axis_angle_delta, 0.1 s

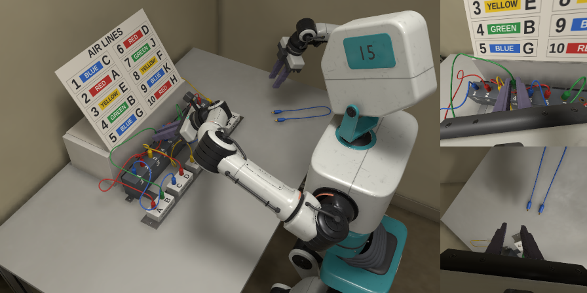R 455 -395 156, 34 0 -94, -67 70 -25, 36. L 669 60 148, 79 22 -57, 27 -96 0, 14. Base. Camera -19 857 1173, 34 -60 -72, -87 -50 1

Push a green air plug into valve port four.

right position: 0.0 0.0 0.0
left position: 0.0 0.0 0.6; rotation: 0.22 -0.90 0.37 0.1; gripper: 0.0
